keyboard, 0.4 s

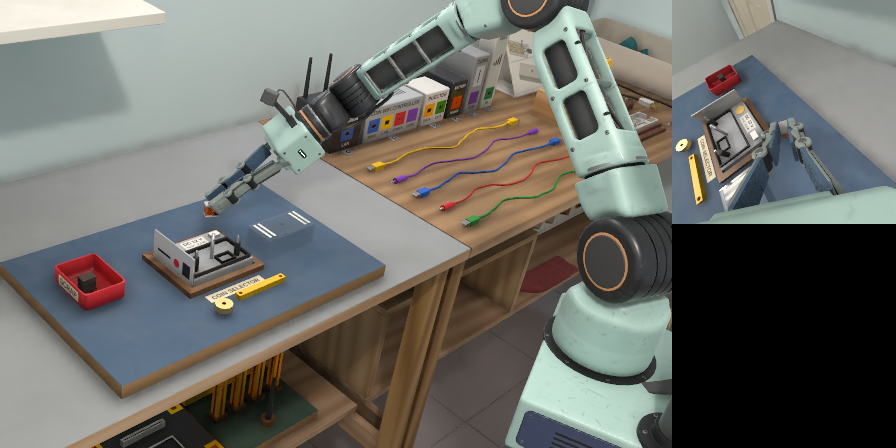R -86 678 1194, -69 68 -25, -34 -1 94, 14. Camera 757, 8 50 86, 99 -15 0

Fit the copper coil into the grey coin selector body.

> d25 r26 s85 q16 x5
